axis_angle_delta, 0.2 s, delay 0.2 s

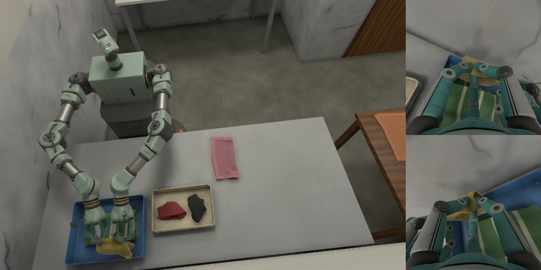R 824 -79 966, 86 7 -51, -41 -50 -76, 4, tips 0 -13 146, 6 3 147, -9 4 144. L 824 22 963, 86 -6 -51, 42 -50 76, 6, tips 0 12 146, 6 -4 147, -12 -6 143. Base. Camera 946 406 2029, -48 0 -88, 9 99 -5

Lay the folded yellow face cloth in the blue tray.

right position: 0.1 -0.1 -1.9; rotation: 0.06 -1.00 -0.03 1.6; gripper: 1.5; thumb: 0.0 2.1 -1.2; index: -2.8 -1.6 -2.4; middle: 2.2 -1.2 -1.6
left position: 0.0 0.0 -1.8; rotation: 0.14 -0.99 0.03 2.2; gripper: 1.2; thumb: 0.0 -2.0 -1.1; index: -2.6 1.6 -2.3; middle: 2.1 1.1 -1.3
base: 0.0 0.0 0.0
